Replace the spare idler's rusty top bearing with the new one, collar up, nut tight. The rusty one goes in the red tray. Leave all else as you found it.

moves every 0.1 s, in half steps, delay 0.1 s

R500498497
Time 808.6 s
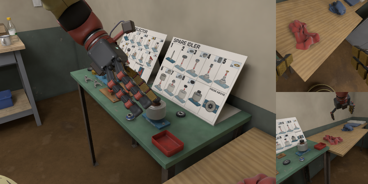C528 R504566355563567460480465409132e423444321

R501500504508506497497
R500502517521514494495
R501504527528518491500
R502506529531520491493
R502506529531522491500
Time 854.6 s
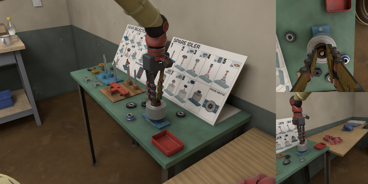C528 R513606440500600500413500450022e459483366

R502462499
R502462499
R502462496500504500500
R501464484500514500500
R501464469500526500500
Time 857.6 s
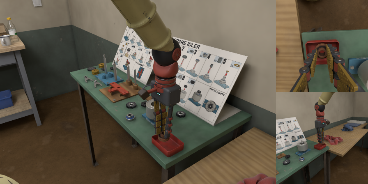C528 R517617397500600500446500584022e462474346

hold
R498496501
hold
R497496500
hold
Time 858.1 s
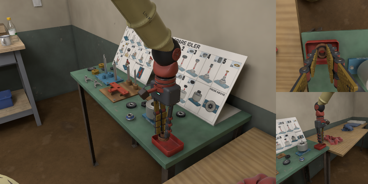C528 R517617398500600500445500584022e462474347

hold
hold
R509512506
R517528512
R514540509
R505540504
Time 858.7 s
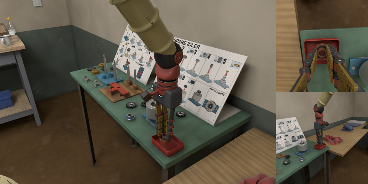C528 R520621399499600500445500584022e464477348

R498530497
R496518495502500499512
R498506497
hold
hold
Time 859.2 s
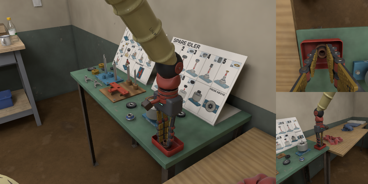C528 R520627399500600500445500584024e467481351

hold
hold
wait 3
R499478498
R499454498
R499426498500494500500
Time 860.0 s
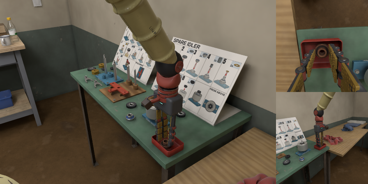C528 R520625400500600500445500584034e467481350

R497410500500488500503
R495394504500482500500
R492388509500480500500
R479396526498476501500
R464408545498470501500
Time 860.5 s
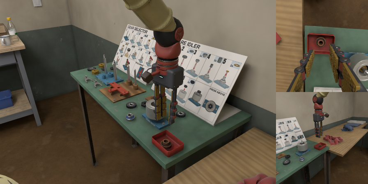C528 R519601401500600501435500576037e458469344

R448432564498466501500
R439454579500462500503
R431478585500462500500
R431490588500462500500
R430500586500462500500
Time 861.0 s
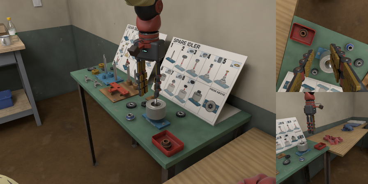C528 R505588419500600500415501552040e449464347

R431506585501460502503
R433522581501462502500
R441542575501466502500
R454570558501470502500
R469590539501472502500
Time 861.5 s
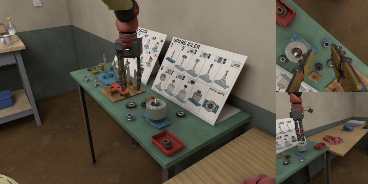C528 R489593439500600499403501524043e444470360

R483596518503478500500
R495590504503482500503
R500570497503488500500
R501548494503492500500
R501522494
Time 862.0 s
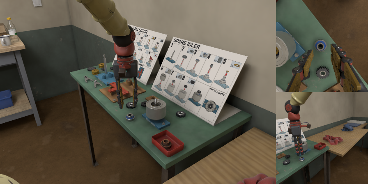C528 R484617445500600499400500505043e446482371

R502504496
R502496499
hold
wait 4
R501496494
R502496493
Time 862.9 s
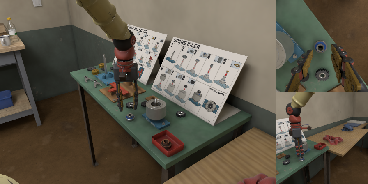C528 R484619445500600500400500504046e447483371

hold
hold
hold
R503510498500500500495
R505524496500500500494
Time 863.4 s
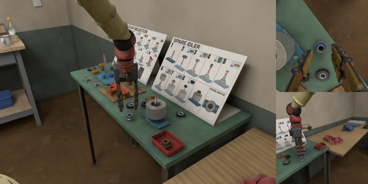C528 R485619444500600500400500504046e447483371

R505532496
R502528496
R500524497
R499520496
R499512496
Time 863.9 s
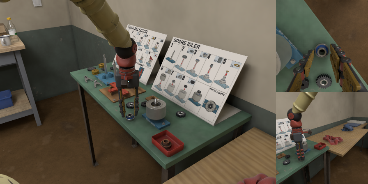C528 R486626444500600500400500504040e449488374

hold
hold
R500496497500500500474
hold
hold
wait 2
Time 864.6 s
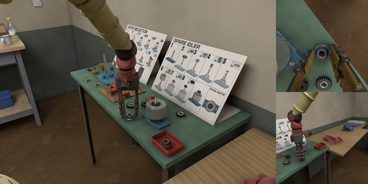C528 R485629444500600500400500504039e449489374

hold
hold
hold
hold
hold
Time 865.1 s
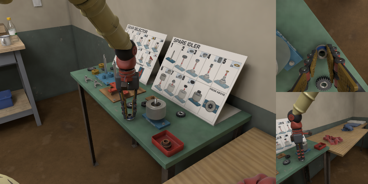C528 R485628444500600500400500504022e449489374

hold
hold
R500474497500498500500
R500452497500496500500
R502434499502482499500
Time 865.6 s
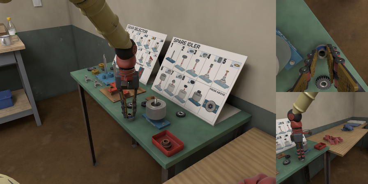C528 R486626444500600500400500503022e449488374

R499432496500468500500
R502426499500462500500
R504426499498460501500
R509426496498460501500
R518426494500460500500
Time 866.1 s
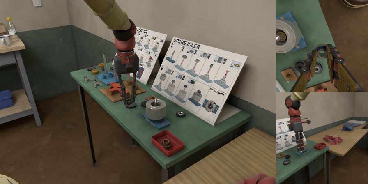C528 R486610444500600500403500477022e446479368

R532428493500460500500
R547436489500460500500
R568456486500460500500
R584476484500460500500
R588498483498460501500
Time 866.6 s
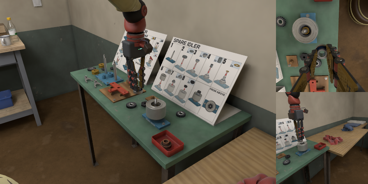C528 R498594442500600500419500441022e448474363

R582510486500462500500
R559522488502468499500
R533524490502476499500
R512518493500486497500
hold
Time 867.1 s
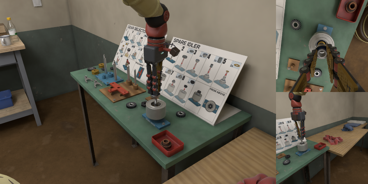C528 R513598440499600500438499422022e458480364

hold
hold
hold
R500500497
R500506497
R500508497
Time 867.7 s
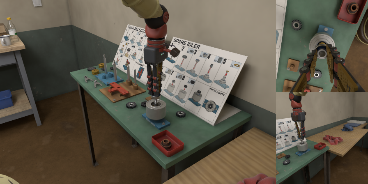C528 R514599440500600500440500420022e458481365

R500508497
R500508497
R498508497
R498508497
R499506498
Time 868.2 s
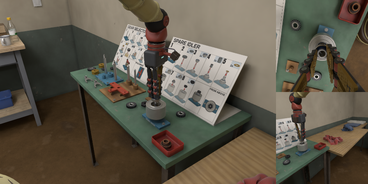C528 R514603440500600500440500420022e459482365

R500508497
R500508497
R500508497
R500506497
R500506497
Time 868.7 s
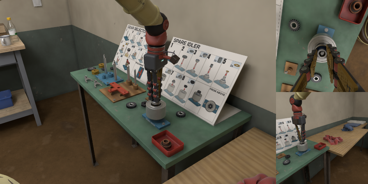C528 R514606440500600500440500420022e459484366

R500508497
R500508497
R500508497
R500508497
R500510497
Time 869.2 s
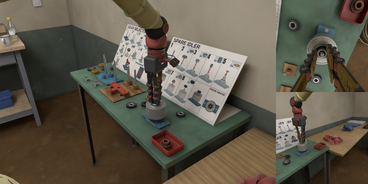C528 R514609440500600500440500420022e460485367

R500510497
R500508497
hold
hold
R500498497
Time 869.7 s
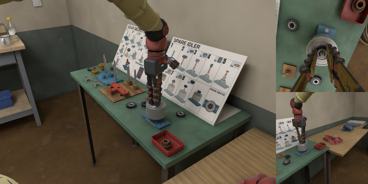C528 R514610440500600500440500420022e460486368

hold
hold
hold
R500496497
hold
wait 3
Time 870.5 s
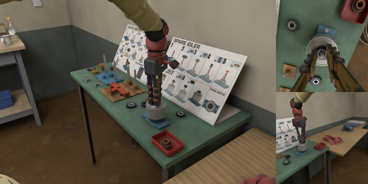C528 R514610440500600500440500420022e460486367

hold
hold
hold
R500496497500500500514
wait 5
R498496497
R498486497
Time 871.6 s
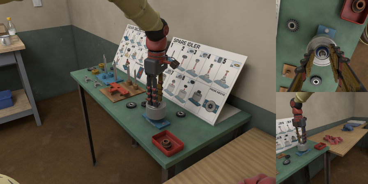C528 R514610440500600500440500420036e460486367

R500472497
R500454497500498500500
R497446500500492500503
R492446516500482500500
R488454534500470500504
